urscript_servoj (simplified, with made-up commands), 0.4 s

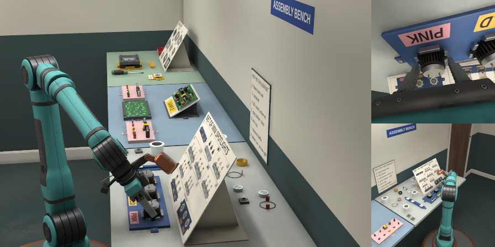R joints 68 -15 125 34 60 -80, 339 -398 41, 53 -3 -85, 5 100 0, 64. Base. Camera 118 -1952 858, 20 92 -33, 98 -21 -1
servoj([1.1834, -0.2589, 2.1790, 0.5896, 1.0454, -1.3894])
rq_move(107)
set_base([0.000, 0.000, 0.0000])

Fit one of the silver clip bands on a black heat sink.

servoj([1.1831, -0.2701, 2.1412, 0.5746, 1.0865, -1.3581])
